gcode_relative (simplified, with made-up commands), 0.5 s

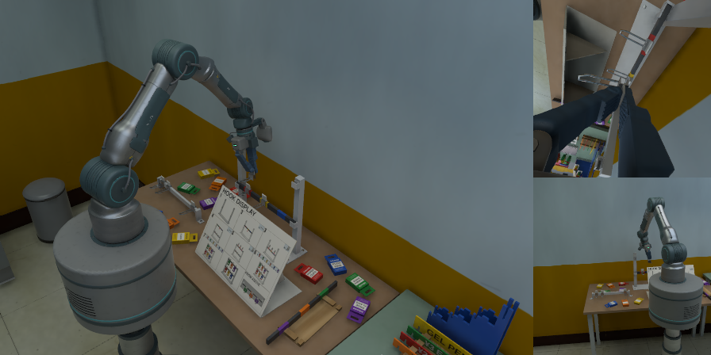R 577 -153 309, -7 -25 -96, 97 -23 -1, 3. Base. Camera -685 -928 1240, 73 41 -55, 50 -87 1

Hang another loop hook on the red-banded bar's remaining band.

G91 G1 X-19.6 Y-120.9 Z-55.5 A2.8 B-0.9 C-5.3 S0.0
